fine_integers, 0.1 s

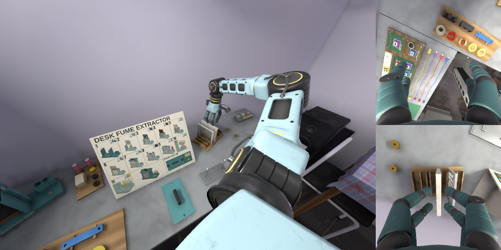R 353 -624 165, 0 0 -100, 8 100 0, 23, tips 19 -20 131, 19 19 131, -19 19 131, -19 -19 131. L 396 386 343, 0 0 -100, 0 -100 0, 112, tips 19 66 131, 19 -66 131, -19 -66 131, -19 66 131. Base. Head -52 40. Camera 105 -68 631, 47 -60 -64, -79 -62 0
35253,-62356,16453,-1281,-31384,61,2289,1856,-1973,13105,1857,1937,13107,-1857,1918,13120,-1857,-1933,13117,39562,38637,34264,31414,13,-27,11170,1859,6608,13105,1857,-6615,13101,-1857,-6615,13101,-1857,6610,13103,0,0,0,-9074,6996

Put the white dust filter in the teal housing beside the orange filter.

35229,-62402,15973,-1284,-31385,62,2317,1857,-1966,13107,1857,1918,13102,-1857,1952,13129,-1857,-1914,13111,39558,38625,34269,31423,14,-25,11170,1859,6608,13105,1857,-6615,13101,-1857,-6615,13101,-1857,6610,13103,1,-5,-2,-9059,6999
